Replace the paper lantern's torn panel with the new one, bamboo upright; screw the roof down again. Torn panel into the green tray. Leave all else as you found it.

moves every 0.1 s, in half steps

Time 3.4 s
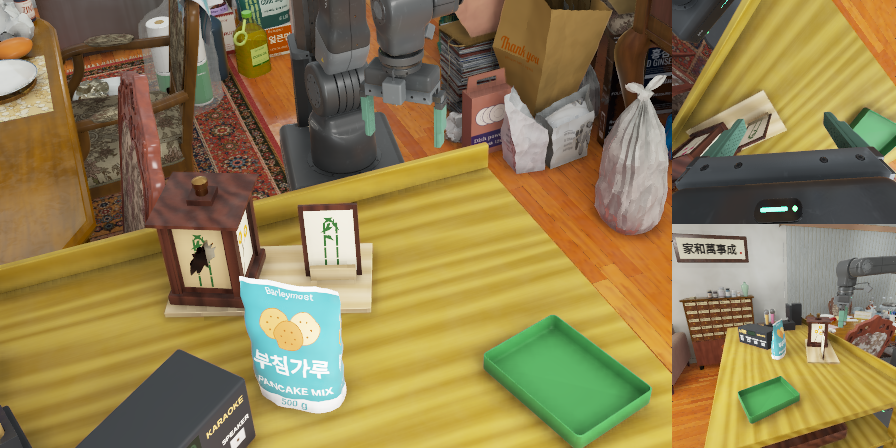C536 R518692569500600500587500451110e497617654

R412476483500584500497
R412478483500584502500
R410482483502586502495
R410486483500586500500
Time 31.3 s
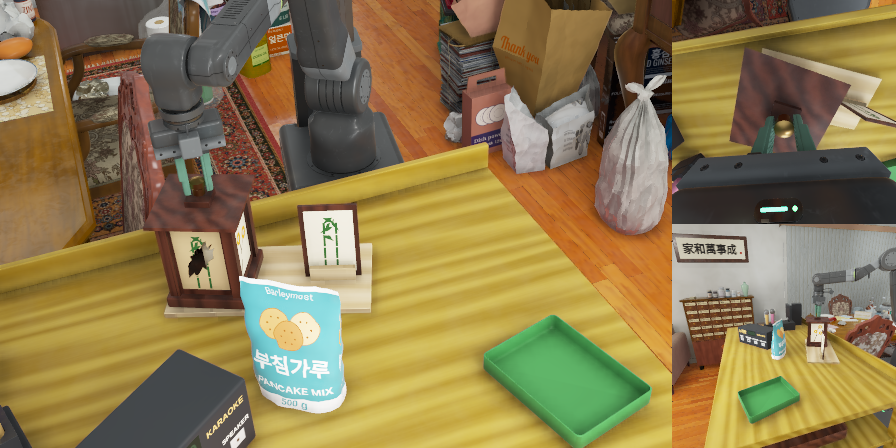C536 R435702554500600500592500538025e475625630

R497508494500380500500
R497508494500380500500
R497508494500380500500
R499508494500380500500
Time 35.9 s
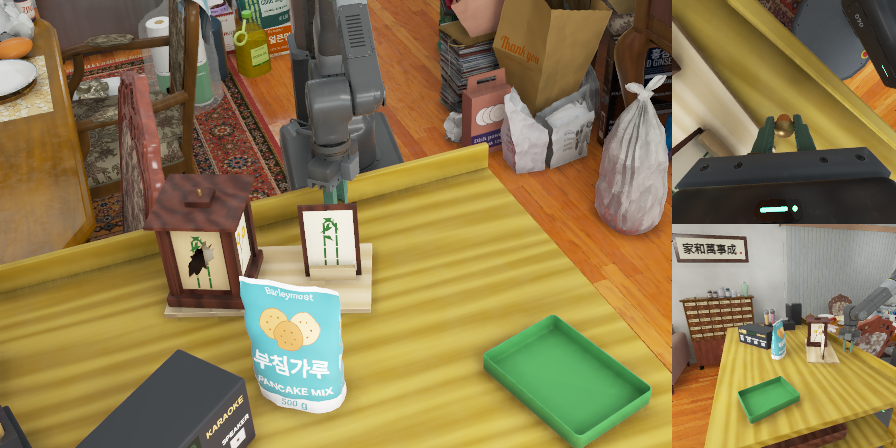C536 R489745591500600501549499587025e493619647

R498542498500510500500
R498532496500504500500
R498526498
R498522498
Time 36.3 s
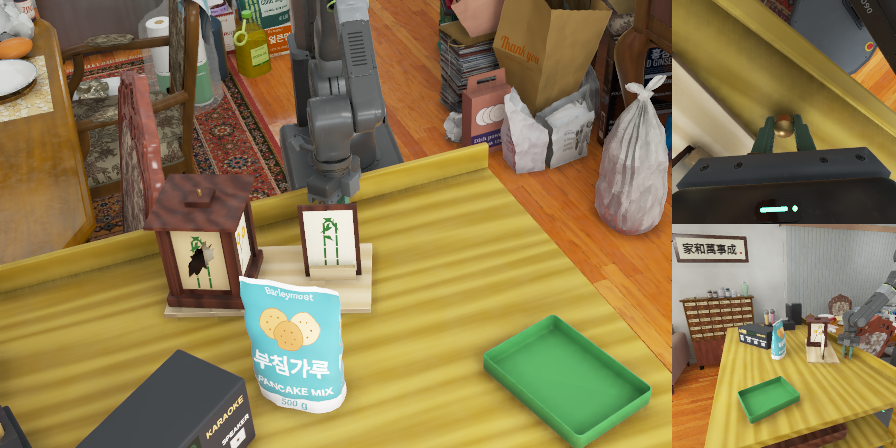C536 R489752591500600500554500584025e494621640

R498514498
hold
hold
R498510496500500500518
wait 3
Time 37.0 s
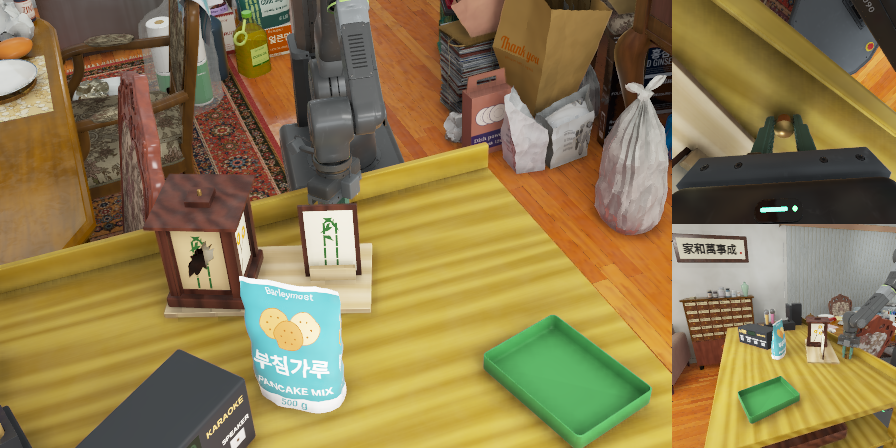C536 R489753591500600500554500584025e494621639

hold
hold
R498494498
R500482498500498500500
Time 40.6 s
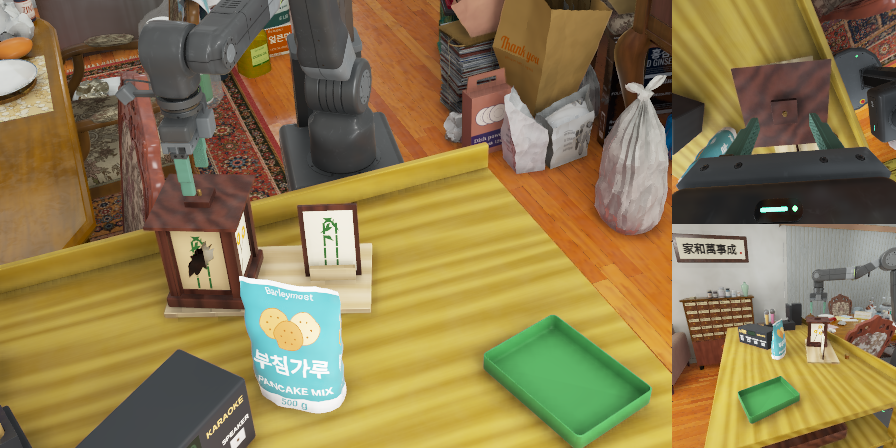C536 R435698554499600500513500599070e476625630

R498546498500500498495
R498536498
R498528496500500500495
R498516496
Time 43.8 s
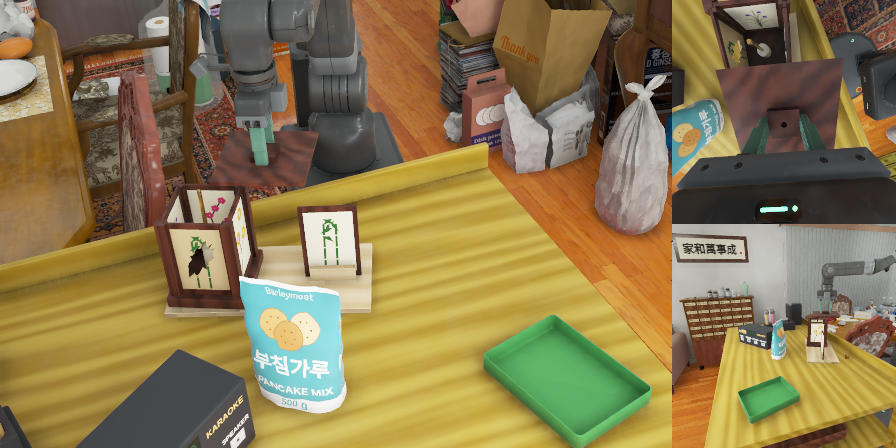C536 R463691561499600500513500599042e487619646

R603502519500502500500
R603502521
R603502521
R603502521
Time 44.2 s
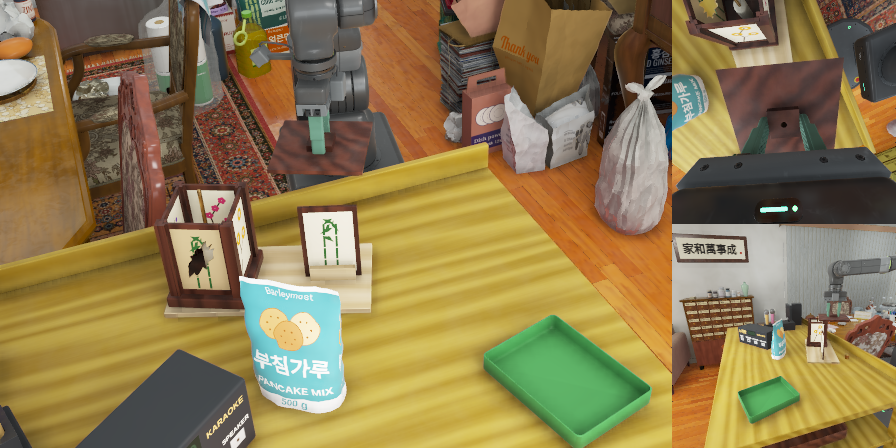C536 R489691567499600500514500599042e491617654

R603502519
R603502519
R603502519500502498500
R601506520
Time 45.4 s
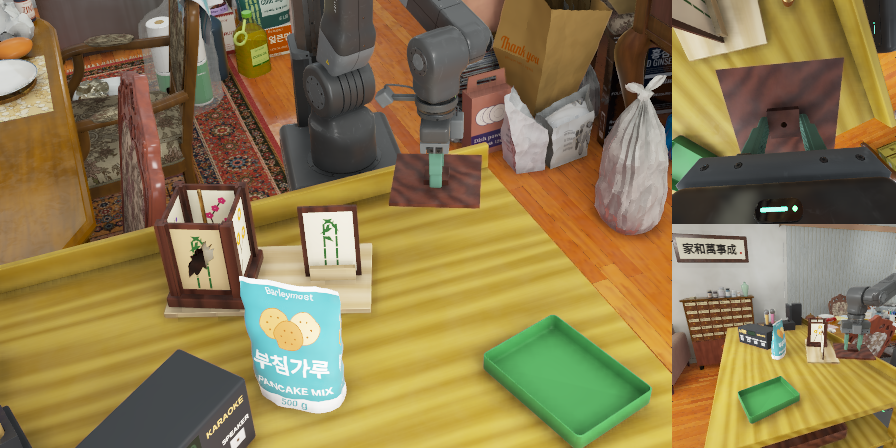C536 R534722578500600500515500599042e504619649

R498606498
R498602498
R498582498
R498560498
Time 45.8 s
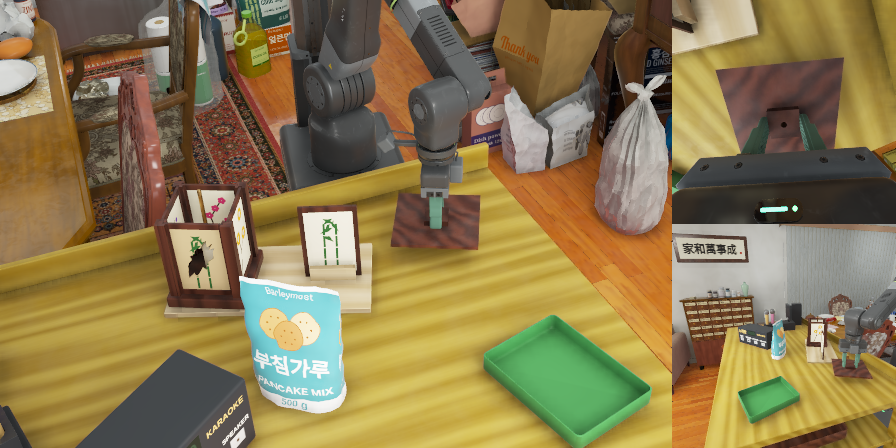C536 R534743578500600500515500599042e510623639

R498542498
R498532496
R498526496
R500522498
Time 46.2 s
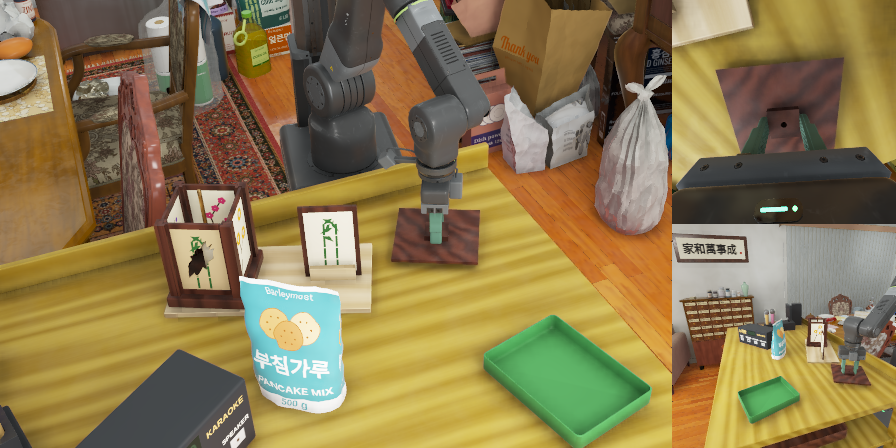C536 R534750578500600500515500599042e513625634

R500514498
hold
hold
R498506498502500500518
hold
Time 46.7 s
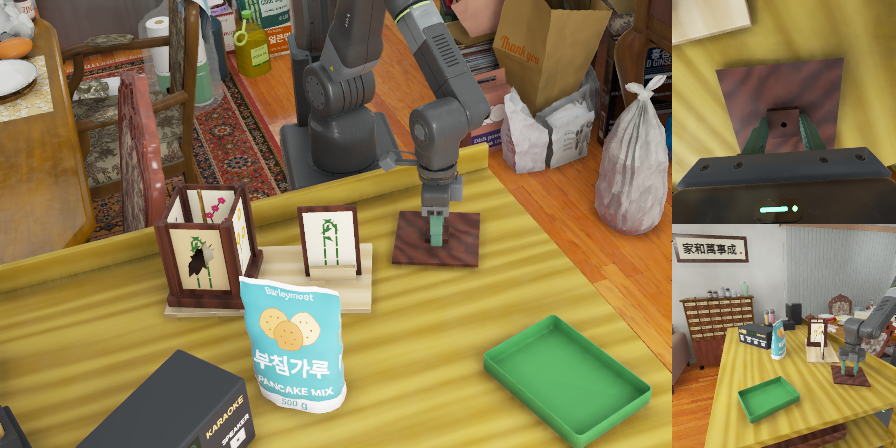C536 R534751578500600500515500599042e514626634

hold
hold
hold
R498504496500500500500
R498498496
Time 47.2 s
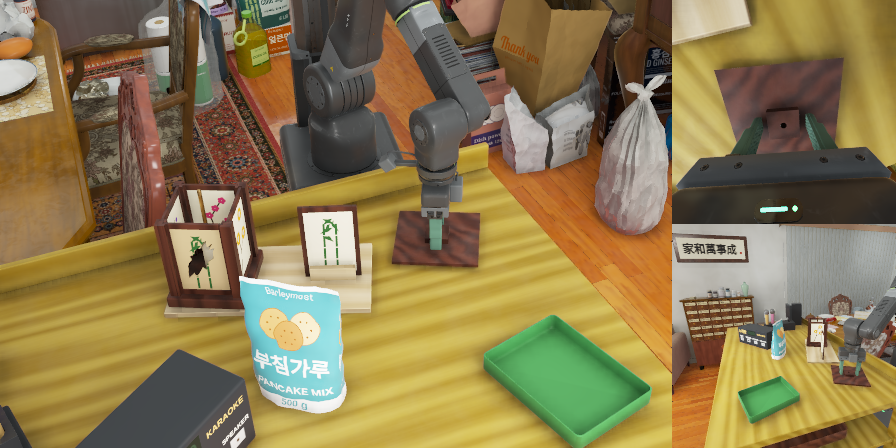C536 R534752578500600500515500599060e514626634

R498484498
R500460498500500500494
R500432498
R498410496
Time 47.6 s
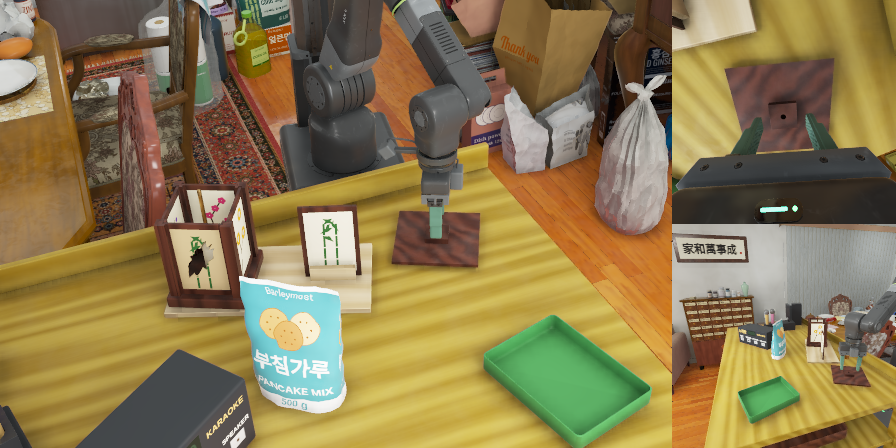C536 R534743578500600500515500599060e510623639

R498400496
R498396496
R500394496502500500495
R495396494
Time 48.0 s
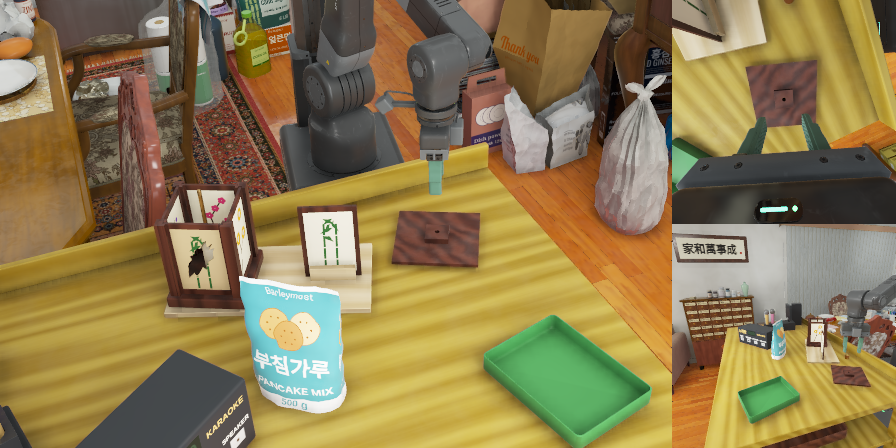C536 R534719578500600500515500599049e503619651

R489398493500500500495
R470406487
R445422478502500500495
R422448468502500500500
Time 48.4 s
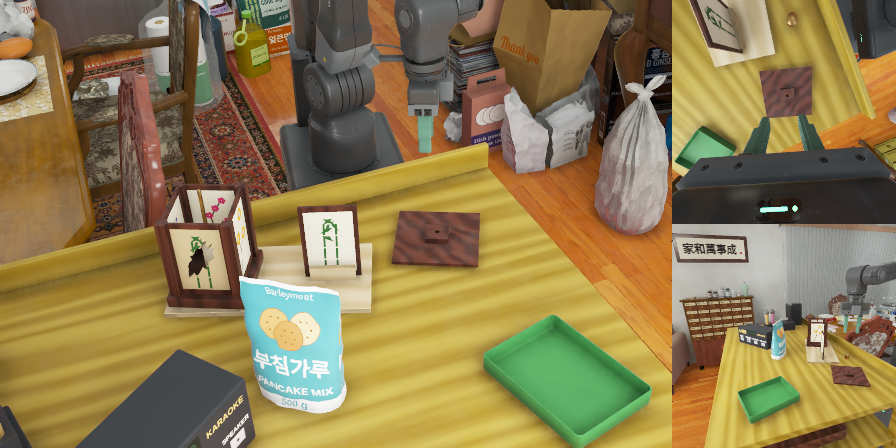C536 R528698576500600500515500599039e497617657

R405474462500500500496
R397492461
R397502461
R397504459500498502500
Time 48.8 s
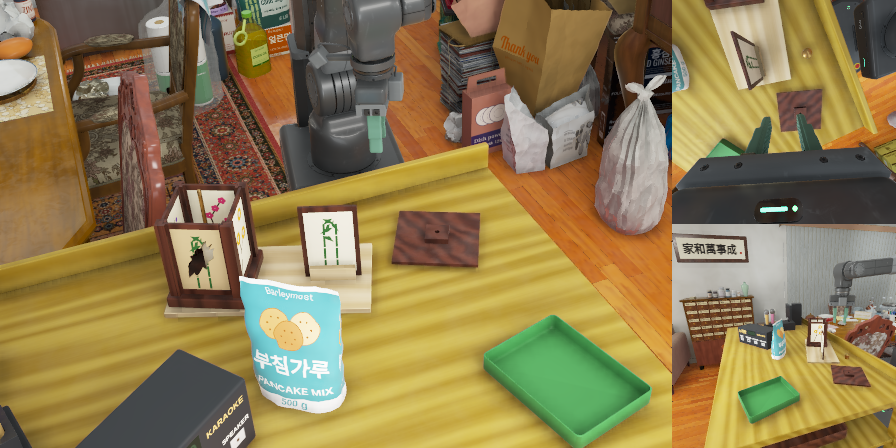C536 R507694568501600500515500599035e494617654

R395504459
R395506459
R397504461
R397504461
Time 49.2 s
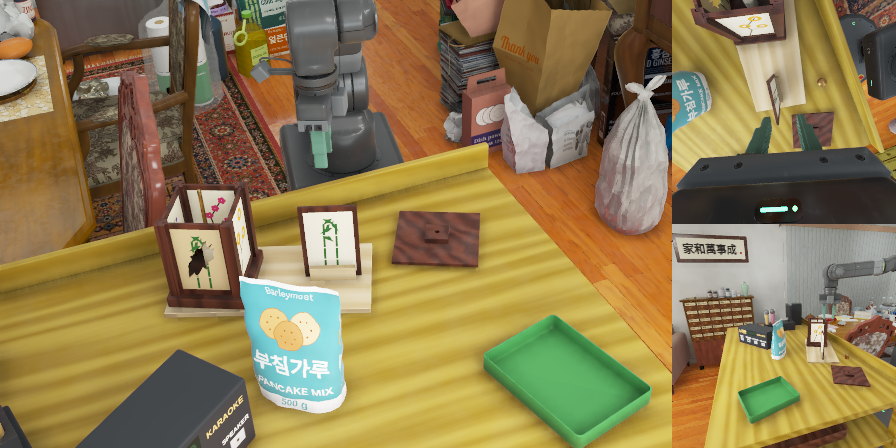C536 R484694559500600500514500599035e491619646

R395504459
R395504459500498500500
R397504459
R397504461
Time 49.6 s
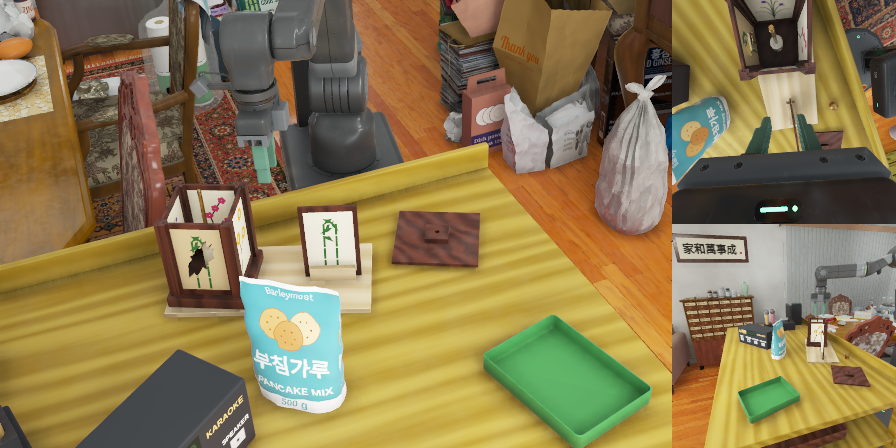C536 R462694551501600500513500599035e485622635

R397504461
R399502460
R405502462
R422504470
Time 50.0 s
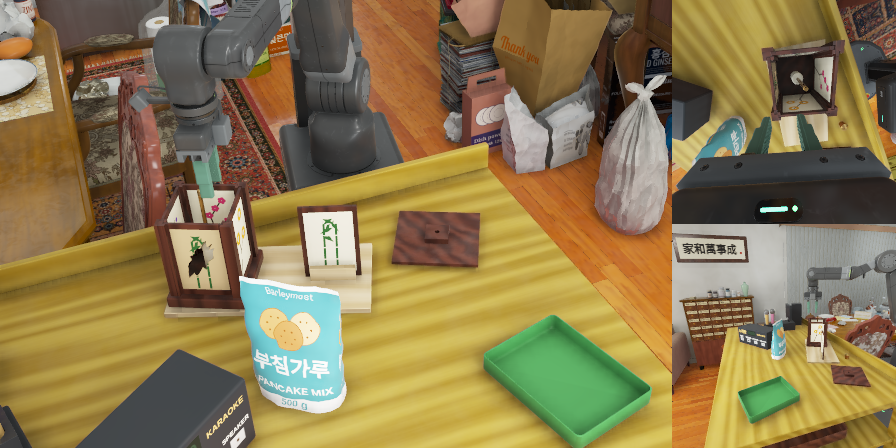C536 R441694543501600500513500599035e476628623

R448504479
R470502487
hold
hold
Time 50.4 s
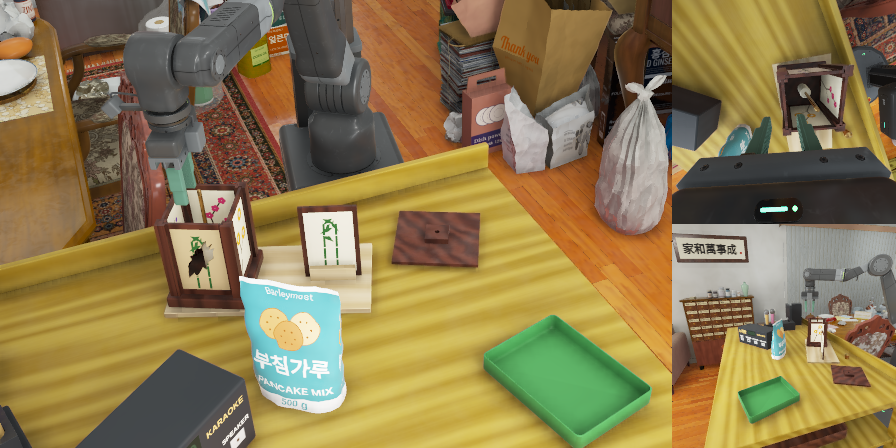C536 R433694540500600500513500599035e473631619

hold
R498516496500500500497
R498532496
R498552498
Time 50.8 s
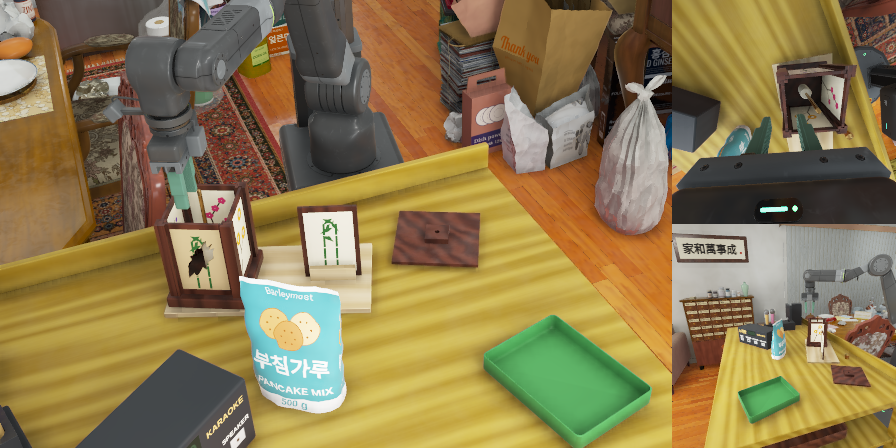C536 R433697540500600500513500599032e473631619

R498564498500500500497
R496560496
R498550496500500500497
R498540496
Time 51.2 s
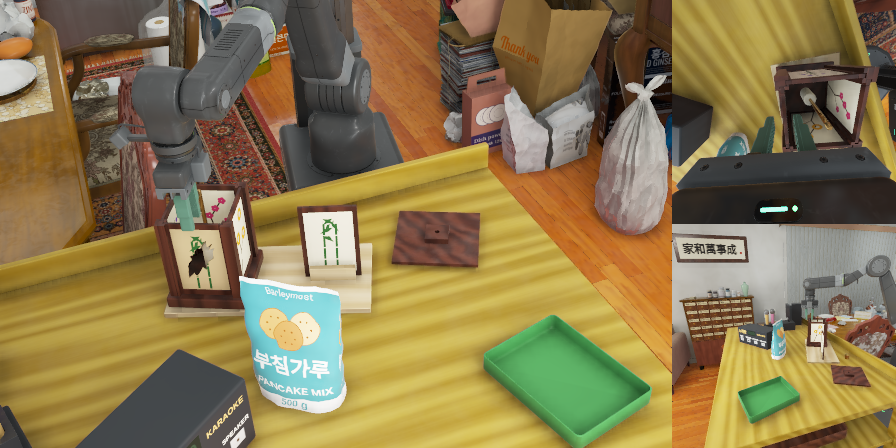C536 R433709541500600500513500599026e472632617

R498532498
R498518498
hold
hold
R498502496500500500497
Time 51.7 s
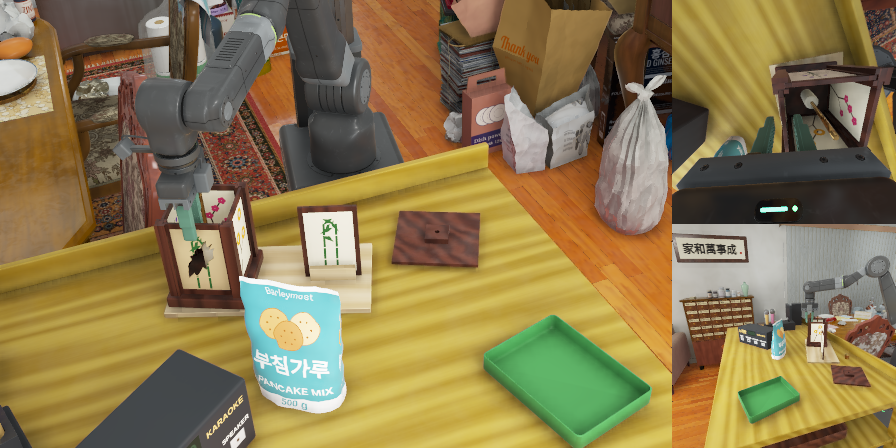C536 R433713541500600500513500599026e472633617

hold
hold
R498504496500500500497
hold
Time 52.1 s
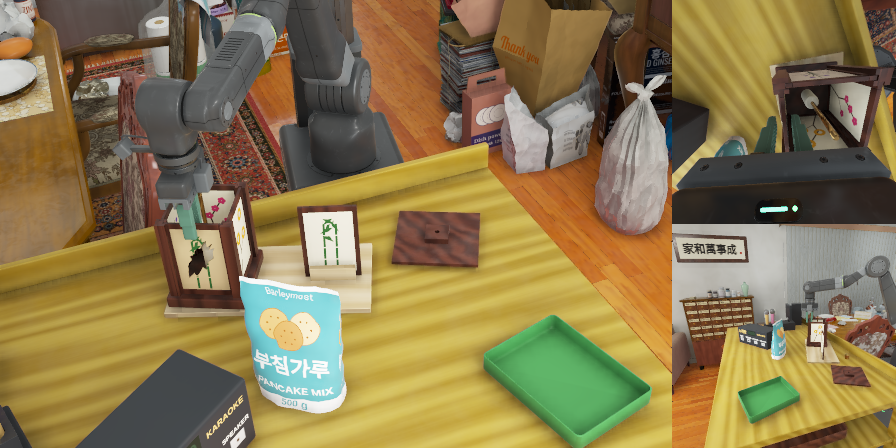C536 R433713541500600500513500599020e472633617

R500504498502500500497
hold
R498502496500500500497
hold
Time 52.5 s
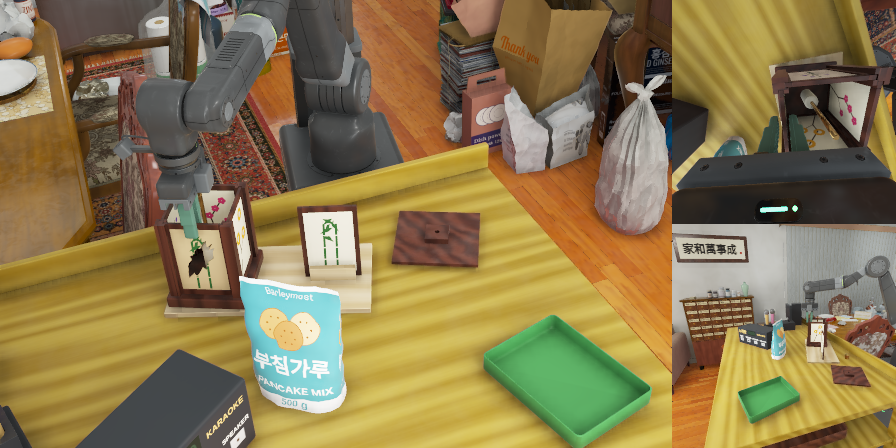C536 R433713541500600500513500599014e472633616

R498504496500500500497
hold
R498504496500500500497
hold
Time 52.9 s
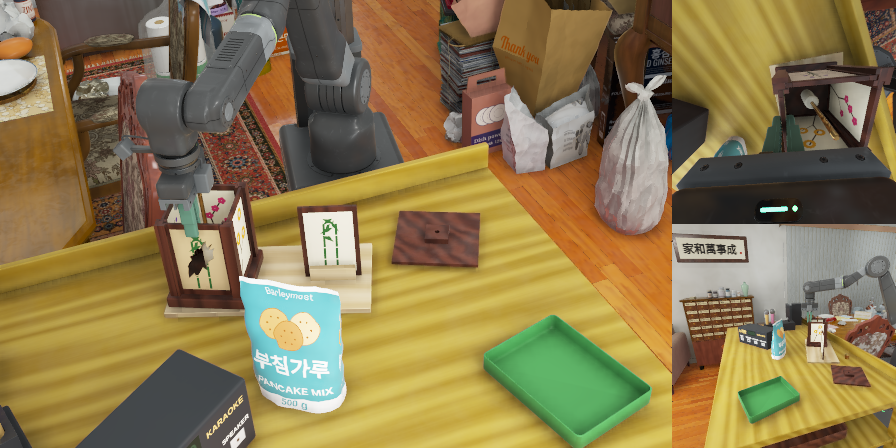C536 R433713541500600500513500599006e472633616

R498502496500500500497
hold
hold
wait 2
R498490496500500500507
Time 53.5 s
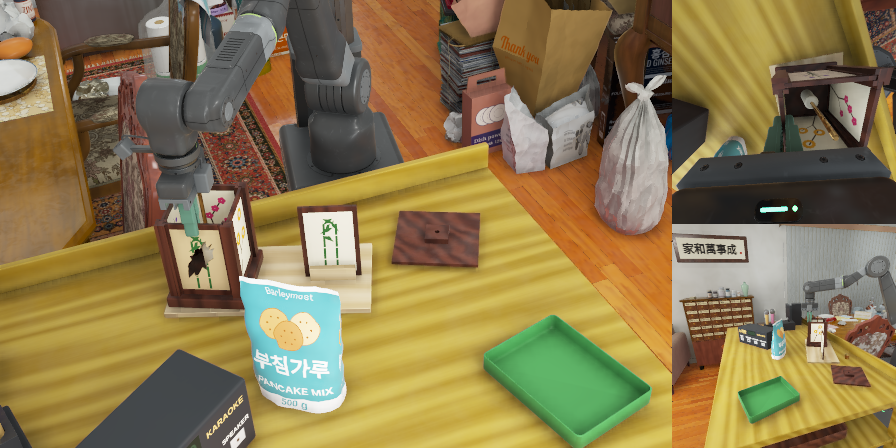C536 R433713541500600500513500599004e472633616

R498474496
R498452496
R498436496
R498426496
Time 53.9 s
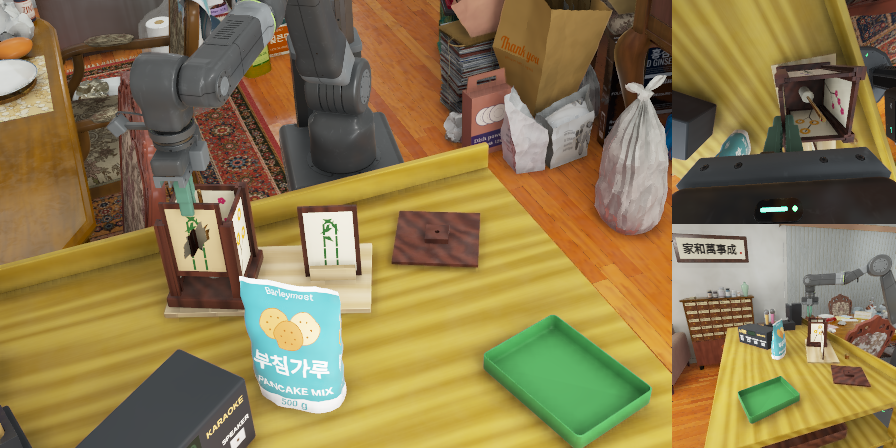C536 R433701541500600500513500599004e473631618

R498424496
R498422496
R498422496
R498424496
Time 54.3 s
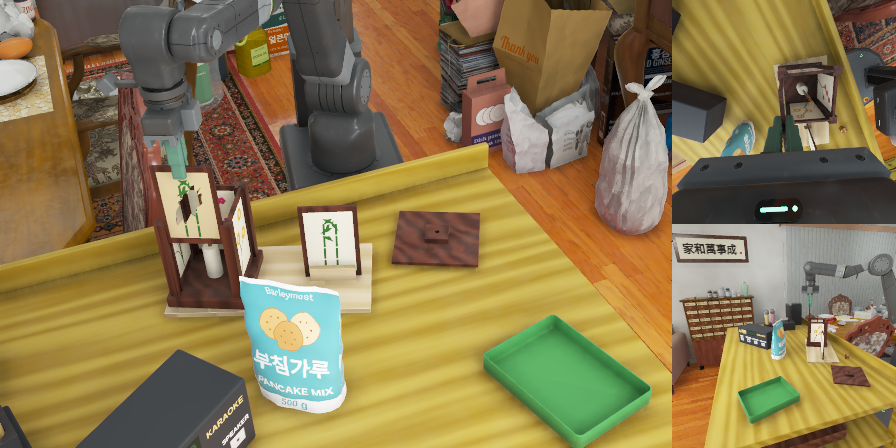C536 R433683541499600500513500599004e473631620

R500426496
R509434491
R523444486
R554468474
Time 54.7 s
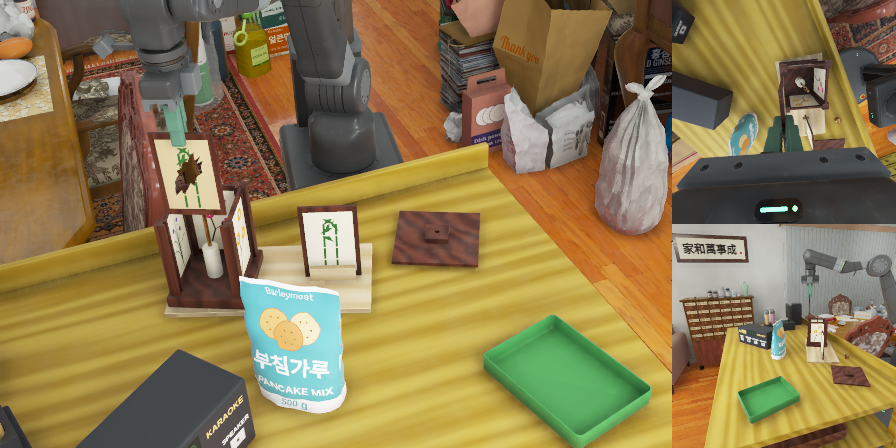C536 R437669539499600500513500599004e473632618

R583492465
R599504461500496498500
R601504467498494498500
R602502475498490496500
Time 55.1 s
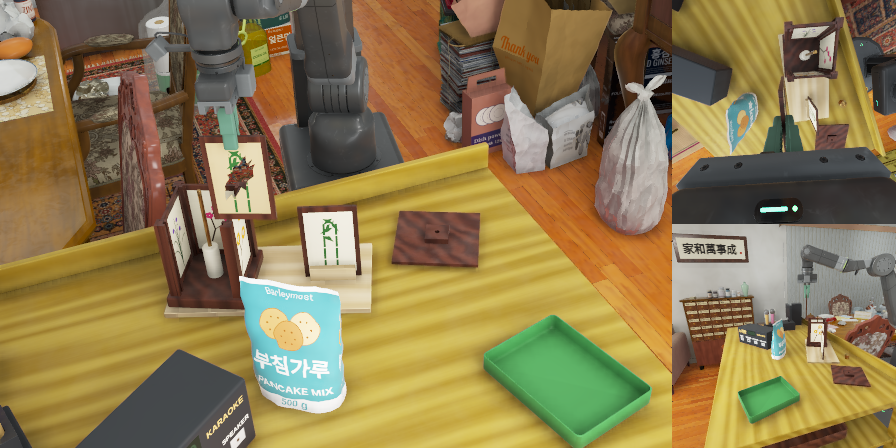C536 R459669533500600499510501600004e481632616

R603502481496484496500
R603504487494482497500
R604502491493480495500
R604502491493478495500
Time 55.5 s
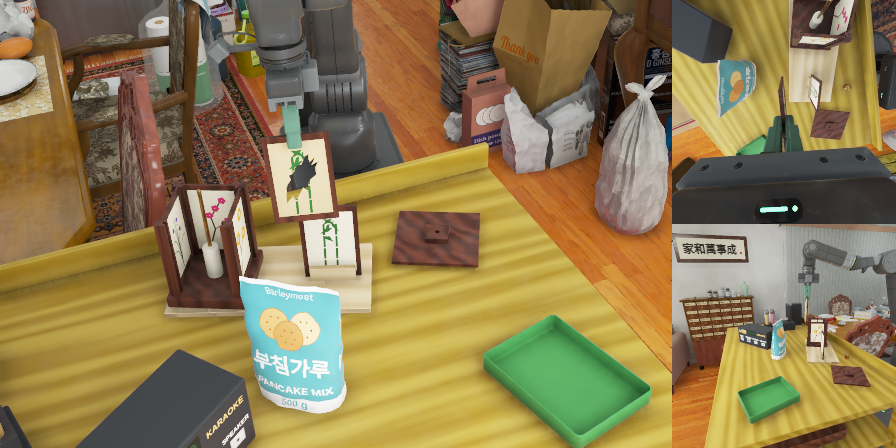C536 R482669531503600495495505600004e490629620

R605502489494478497500
R606502491494480497500
R606502491494480497500
R604502491492478497500
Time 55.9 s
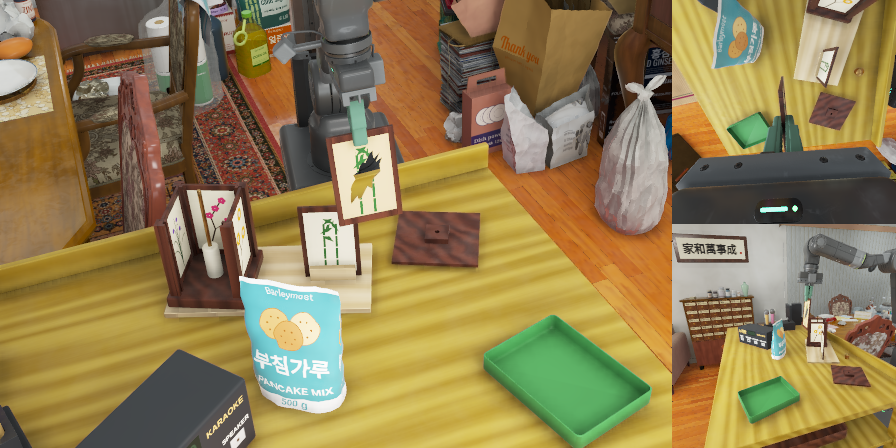C536 R506669530506599491480511597004e497628623

R605504489492478497500
R603508485492480497500
R602516477490480497500
R597526468487482495500
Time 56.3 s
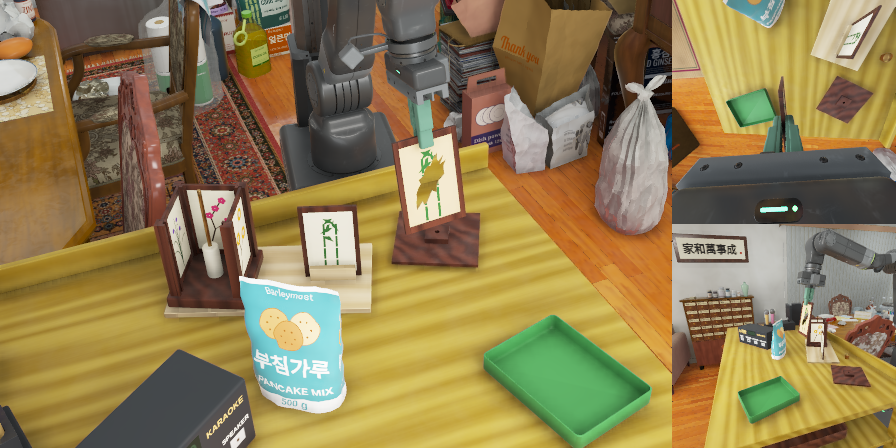C536 R526670527509598485467517593004e505629623

R592534458485484494500
R583544447483486492500
R574554438483490492500
R565560431481492492500
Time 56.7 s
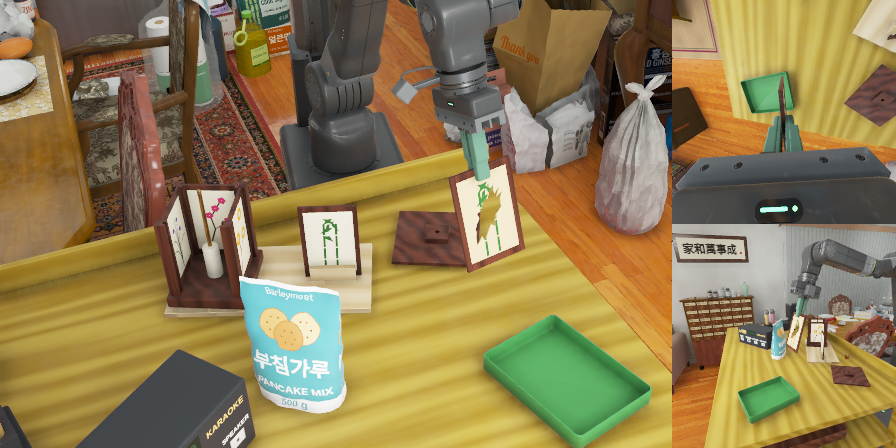C536 R547680515517595474458531585004e512633618

R561562427481492492500
R557564428481492492500
R557564428481492490500
R559564429481492490500
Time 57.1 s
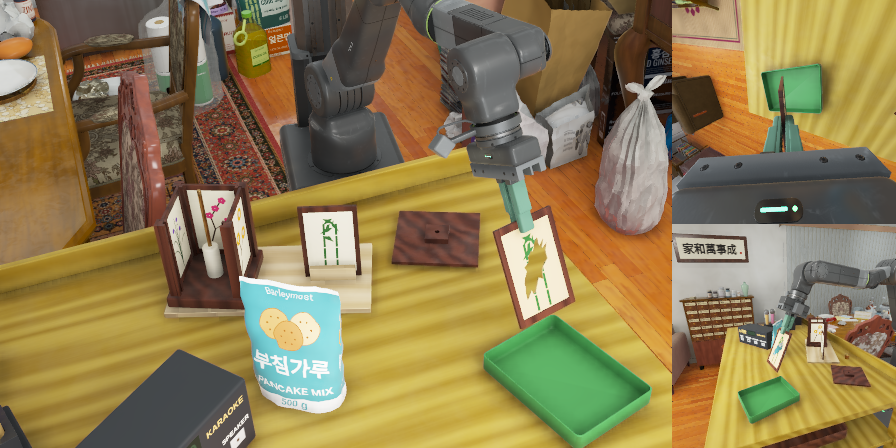C536 R560693501525589462455545577004e518640610

R557562430481494490500
R553558432481494492500
R546552439483494494500
R533540454489496493500
